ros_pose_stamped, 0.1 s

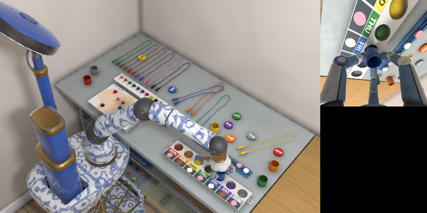R 293 -539 70, 26 -2 -97, 97 0 26, 36, tips 0 -26 146, 22 13 146, -23 13 146. Base. Camera -610 -967 1487, 52 45 -73, 67 -74 2
pose: {position: {x: 0.2928, y: -0.5385, z: 0.0700}, orientation: {x: 0.703, y: 0.699, z: 0.086, w: 0.098}}
gripper: {position: 0.0355}
thumb: {thumb_x: 0.0000, thumb_y: -0.0257, thumb_z: 0.1460}
index: {index_x: 0.0221, index_y: 0.0128, index_z: 0.1461}
middle: {middle_x: -0.0225, middle_y: 0.0131, middle_z: 0.1464}
base: {forward: 0.0000, left: 0.0000, turn_left: 0.000}

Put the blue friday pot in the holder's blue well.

pose: {position: {x: 0.2936, y: -0.5354, z: 0.0627}, orientation: {x: 0.702, y: 0.701, z: 0.074, w: 0.106}}
gripper: {position: 0.0205}
thumb: {thumb_x: 0.0000, thumb_y: -0.0160, thumb_z: 0.1421}
index: {index_x: 0.0082, index_y: 0.0050, index_z: 0.1397}
middle: {middle_x: -0.0091, middle_y: 0.0052, middle_z: 0.1410}
